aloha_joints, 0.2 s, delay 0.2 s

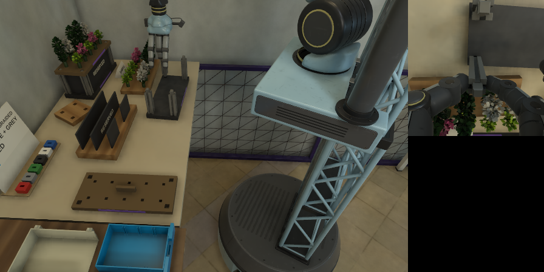R joints 26 46 21 102 -22 37 -106, 715 -105 936, -1 4 -100, -40 92 4, 17, tips 0 -20 175, 30 95 177, 0 20 177, -30 95 176. Torso joints 602. Base. Camera 10 777 1521, 35 -62 -70, -87 -49 0
[0.446, 0.800, 0.365, 1.789, -0.377, 0.641, -1.854, 0.11, 0.000, -0.020, 0.175, 0.030, 0.095, 0.177, 0.000, 0.020, 0.177, -0.030, 0.095, 0.176, 0.602, 0.000, 0.000, 0.000]

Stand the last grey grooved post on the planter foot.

[0.439, 0.818, 0.356, 1.786, -0.384, 0.624, -1.848, 0.01, 0.000, -0.001, 0.167, 0.030, 0.095, 0.177, 0.000, -0.009, 0.164, -0.030, 0.095, 0.176, 0.602, 0.000, 0.000, 0.000]
